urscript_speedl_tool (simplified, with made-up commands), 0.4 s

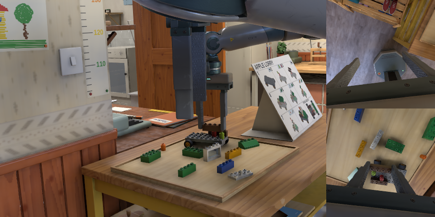R 140 318 1248, 0 100 -1, -91 1 42, 63. L 42 122 638, 0 100 0, 24 0 97, 128. Base. Camera 1212, -1 20 98, 100 5 0

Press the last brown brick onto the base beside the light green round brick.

right: speedl(in_tool([-0.021, 0.009, 0.012, 0.00, 0.00, 0.02]), a=5)
right: rq_move(156)
left: speedl(in_tool([0.000, 0.000, 0.000, 0.00, 0.00, 0.00]), a=5)
left: rq_move(0)
set_base([0.000, 0.000, 0.000])
